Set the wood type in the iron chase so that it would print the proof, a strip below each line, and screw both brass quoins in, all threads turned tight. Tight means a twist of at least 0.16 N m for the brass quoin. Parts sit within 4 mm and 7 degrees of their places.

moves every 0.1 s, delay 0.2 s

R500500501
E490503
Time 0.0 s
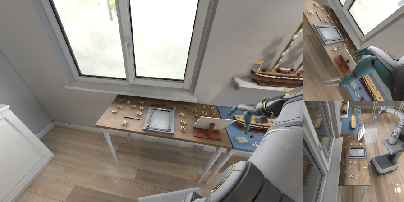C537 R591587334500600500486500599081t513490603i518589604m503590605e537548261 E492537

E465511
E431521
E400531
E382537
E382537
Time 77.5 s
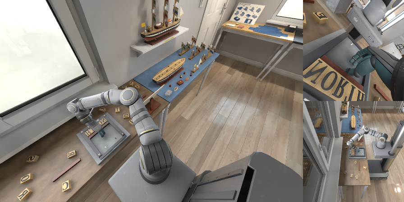C549 R425663330500600500575500434020t513523604i518555605m503556605e479598341 E452550

R506477506500513500500t500487500i500513500m500513500
R507484515500526500500e523495507
R510492525500539500500e533498510
R513497533500552500500e545500512
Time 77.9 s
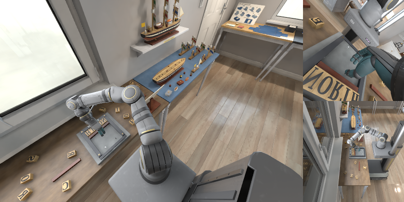C549 R427657330500600500571500430035t513516604i518563605m503563605e482594342 E452550

R516499539500561500500
R517500541500566500500
R517500543500568500500
R517500543500568501500
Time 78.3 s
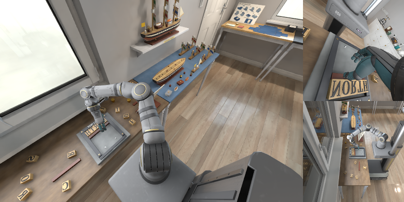C549 R430655339500600501527501404046t513510604i518569605m503569605e495593345 E452550

R517499543500568501500
R518499543500568501500e553482485
R517499542499568501500
R517499543499569501500
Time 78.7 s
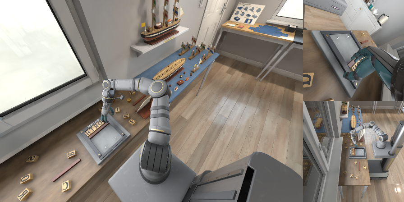C549 R436655353500600501451501413047t513510604i518569605m503569605e514589344 E452550

R517500543500569501500
R517500543500569500500
R517500542500568500500
R516500542500568500500
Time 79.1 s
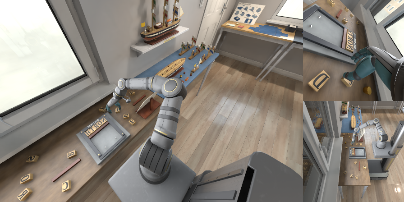C549 R441655365500600500407500463047t513510604i518569605m503569605e527580337 E452550

R516500542501567500500
R514499539502561500500
R512496536502554501500
R511495532502549501500e428484473
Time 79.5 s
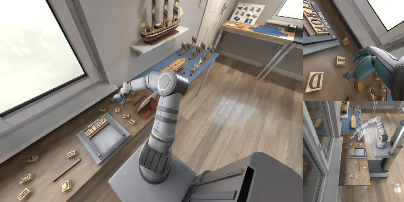C549 R447656381501600498412502548047t513510604i518569605m503569605e518563328 E452550

R510494531502547500500e430494476
R510495531502547500500e433504479
R510495532502549499500
R512497536501555499500
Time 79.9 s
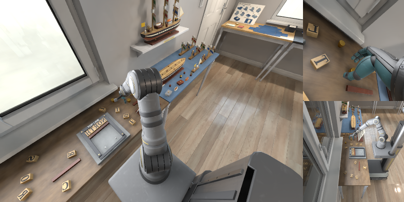C549 R452656391499600498455501589047t513510604i518569605m503569605e495556319 E452550

R513499540501561498500
R514503543501566498500
R513506542501566498500
R512508538501562498500
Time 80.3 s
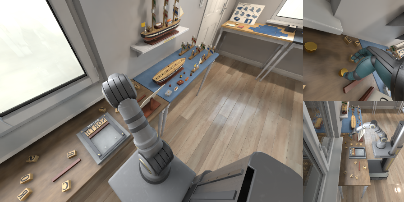C549 R456655403498600499514502599047t513510604i518569605m503569605e476562316 E452550

R510508532500554499500
R508507523500541499500
R505506515500528500500
R502503507500515500500
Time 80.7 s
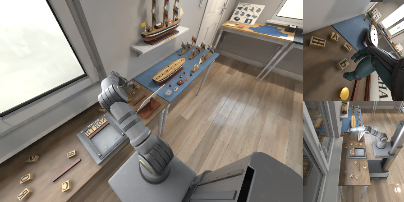C549 R461656415499600500571500570047t513510604i518569605m503569605e466583327 E452550

R501501503
hold
hold
hold
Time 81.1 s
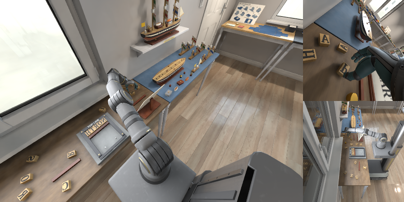C549 R462658420500600500590500544047t513510604i518569605m503569605e469596334 E452550

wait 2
R499509500500499499500
R498519500
R498528500
R499529500500499500500
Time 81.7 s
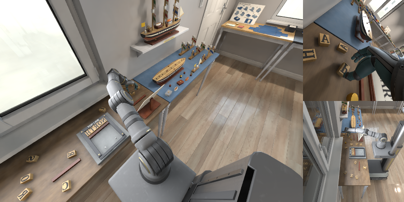C549 R462660420500600500590500544047t513510604i518569605m503569605e469596335 E452550

R500521500
Rt500504500i500497500m500497500
Rt500506500i500495500m500495500
Ri500495500m500495500
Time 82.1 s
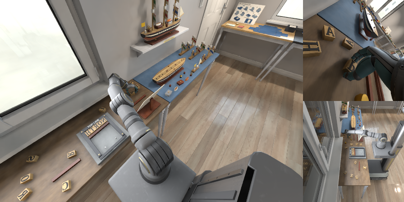C549 R462668420500600500589500545047t513510604i518569605m503569605e468601335 E452550

Rt500504500i500495500m500495500
Rt500503500i500498500m500499500
Rt501515497i500491498m501495498
Rt502527493i500484496m501492497
Rt502528491i500482495m500491497
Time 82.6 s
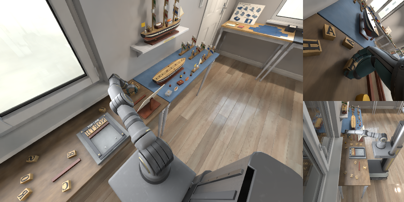C549 R462668420500600500589500545036t513515604i518563605m503563606e468602335 E452550

Rt502525493i499483496m500490498
Rt502522494i499485497m500491498
Rt502519495i499487497m500492498
Rt501515497i500490498m500495499
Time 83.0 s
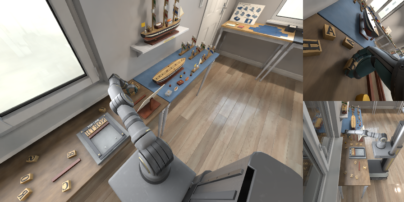C549 R462668420500600500589500545032t513517604i518562605m503563605e468602335 E452550

R500498500t501511498i500493499m500496499
R500491500t500509498i500494499m500497499
R500481499t500507499i500496500
R499471493500503500500t500506499m500498499
